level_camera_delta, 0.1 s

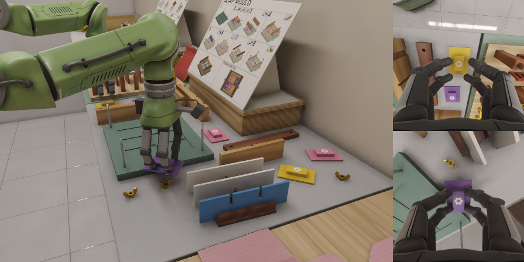R -74 354 563, -1 100 -1, -27 -1 -96, 21, tips 18 -18 146, 18 18 146, -18 18 146, -18 -18 146. L -319 354 1002, 0 100 -1, -42 0 91, 28, tips 18 26 146, 18 -19 145, -18 -19 145, -18 19 145. Base. Camera 407, 0 45 89, 100 1 0

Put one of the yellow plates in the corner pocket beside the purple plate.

R509502559502463499486t500511496i500483494m500483494r500517494 L500501500501500500504t500499501i500495501m500495501r500506501
